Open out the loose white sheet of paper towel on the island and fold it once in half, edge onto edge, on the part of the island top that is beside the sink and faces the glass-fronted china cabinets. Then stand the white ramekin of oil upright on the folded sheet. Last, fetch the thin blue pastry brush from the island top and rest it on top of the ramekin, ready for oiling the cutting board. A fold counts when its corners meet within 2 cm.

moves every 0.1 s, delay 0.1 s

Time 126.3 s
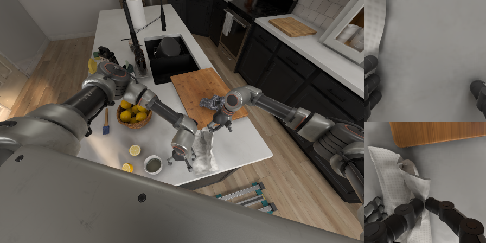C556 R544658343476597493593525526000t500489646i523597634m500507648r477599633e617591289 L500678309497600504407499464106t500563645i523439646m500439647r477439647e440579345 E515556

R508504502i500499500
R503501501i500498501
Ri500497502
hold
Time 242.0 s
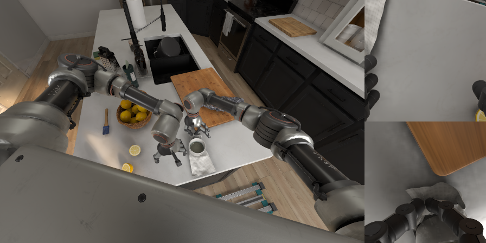C556 R517674346505598482599493491000t500490646i523592638m500507649r477591638e575594304 L487654306500600500409500457111t500566645i523437647m500437647r477437647e418571345 E515556

Ri500502498
hold
R499500500500499500500
R497501501500496500500
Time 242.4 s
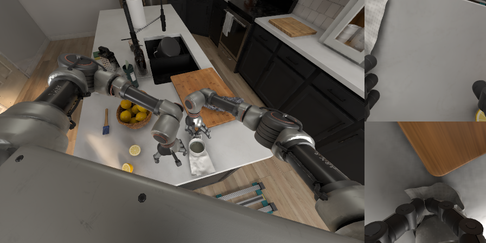C556 R518674346505598482599493489000t500490646i523590639m500507649r477591638e575594304 L487654306500600500409500457111t500566645i523437647m500437647r477437647e418571345 E515556

R495501501500493501500
R493501501500491501500
R492502501501491501500
R493503501501493501500
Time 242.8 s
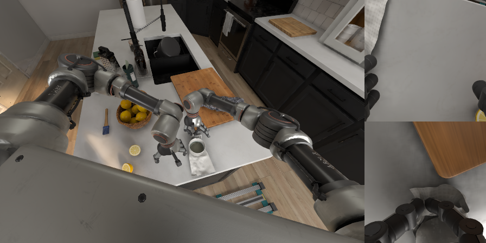C556 R515675346506598482600494500000t500490646i523591639m500507649r477591638e572594305 L487654306500600500409500457111t500566645i523437647m500437647r477437647e417571345 E515556

R495504500500494500500
R497505500
R498505500
hold
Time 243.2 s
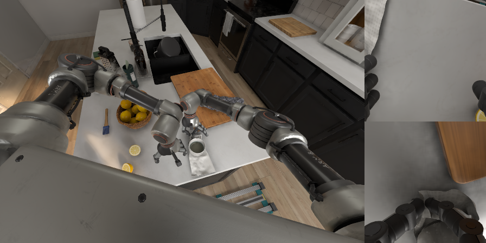C556 R514676347507598483600494507000t500490646i523591639m500507649r477591638e570594305 L487654306500600500409500457111t500566645i523437647m500437647r477437647e418571345 E515556

hold
hold
Rt500505498i500506496m500491496r500501500
Rt500500498i500507495m500498497r500506496
Rt500494499m500506498r500510493
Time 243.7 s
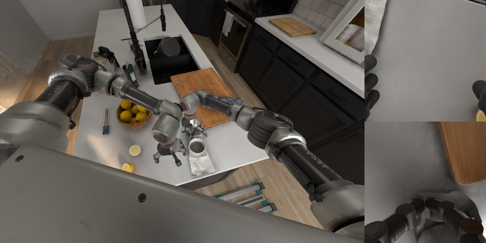C556 R513677347507598483600494507000t500490646i523592638m500507648r477592637e569595305 L487654306500600500409500458111t500566645i523437647m500437647r477437647e418571345 E515556

Rt500492499i500509492m500509498r500510492
Rt500492500m500509500
Rt500496500
Rm500502500
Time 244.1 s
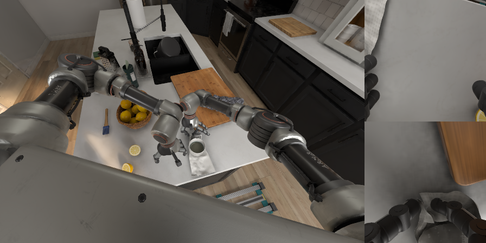C556 R513677347507598483600494507014t500483645i523601630m500515646r477602630e569595304 L487654306500600500409500457111t500566645i523437647m500437647r477437647e418571345 E515556

hold
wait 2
R500495500
R500490501
R500487501e504498500
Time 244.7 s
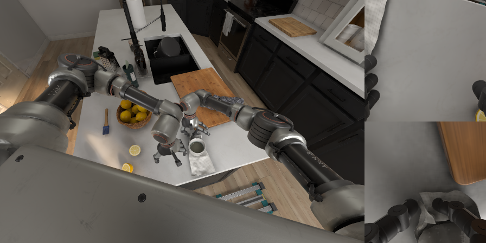C556 R513676347507598483600494507015t500483645i523603629m500516646r477603629e570594305 L487654306500600500409500457111t500566645i523437647m500437647r477437647e418571345 E515556

R500486501t500497500m500503500
R502485502500502502500t500493500m500507500
R505483503499504504500m500506500
R506484503499504504500
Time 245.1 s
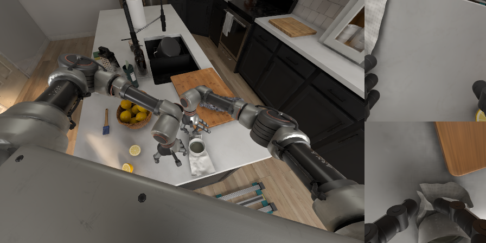C556 R513670347505598483600496506020t500480645i523603629m500518646r477603629e572593305 L487655306500600500409500457111t500566645i523437647m500437647r477437647e418571345 E515556

R505487503500503503500
R503493502500502502500
hold
hold
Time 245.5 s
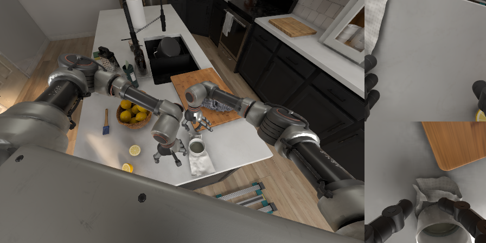C556 R515665348500599483600500501028t500476645i523603629m500522646r477603629e577592305 L487655306500600500409500457111t500566645i523437647m500437647r477437647e417571345 E515556

R506499502500505500500t500497500m500503500
R513497503500511500500t500492500m500508500
R518495504501514499500t500487500m500513500
R521494505501516499500t500483500m500517500 L502500500t500502500i500497500m500498500r500497500
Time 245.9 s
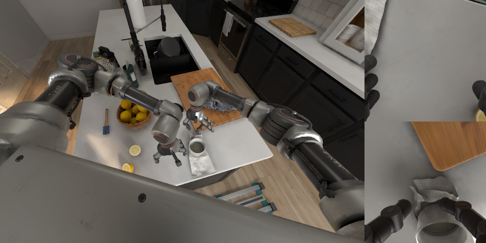C556 R518664349498598483600501493034t500473645i523603629m500525646r477603629e580592305 L487655306500600500409500457111t500566645i523437647m500437647r477437647e418571345 E515556

R521493506500517500500t500481500m500518500 L507500503t500503500i500495500m500496500r500496500
R521494506500517500500t500483500m500516500 L514501507t500503500
R521494506501517499500 L522501511r500498500
R521494506501517499500 L529501514
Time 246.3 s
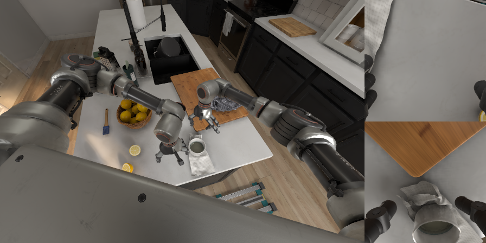C556 R527661352495599485595500468073t500454646i523603629m500545647r477603629e589591303 L490655307500600500409500458118t500568645i523432647m500433647r477433647e420572345 E515556

R522494506500517500500 L532501515
R522494505500517500500 L533502515
R521494505501517499500m500501500 L532502515
R520494505501516499500 L532501515
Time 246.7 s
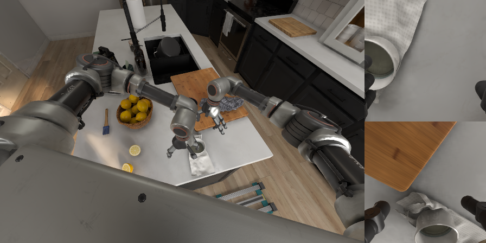C556 R537658354492599488581500442084t500449645i523603629m500550647r477603629e598590300 L505655314499600499409499458119t500569645i523432647m500432647r477432647e434573347 E515556

R517494505500514500500 L531501515
R513495504500511500500 L530502514
R508498502500506500500 L524501511
L517501508
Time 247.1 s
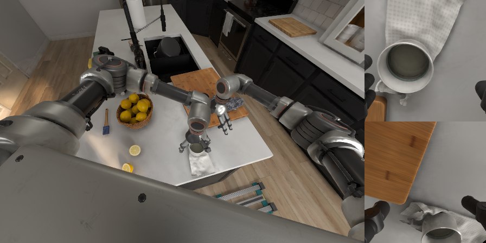C556 R544656356490599490570500428084t500448645i523603629m500550647r477603629e602589299 L517656320499600499410499457119t500569645i523432647m500432647r477432647e442574346 E515556

L508501504
hold
hold
hold
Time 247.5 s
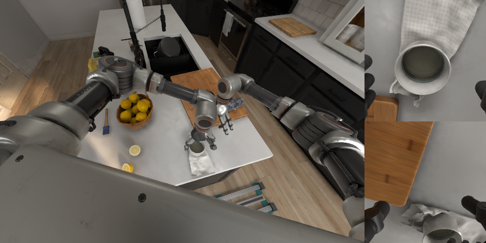C556 R544656356490599490569500427084t500448645i523603629m500550647r477603629e603589298 L522656322500600500409499457119t500569645i523432647m500432647r477432647e446574346 E515556

L500507502500505500500
L500514505500510500500
L499520505501511500500
L499522505501510499500
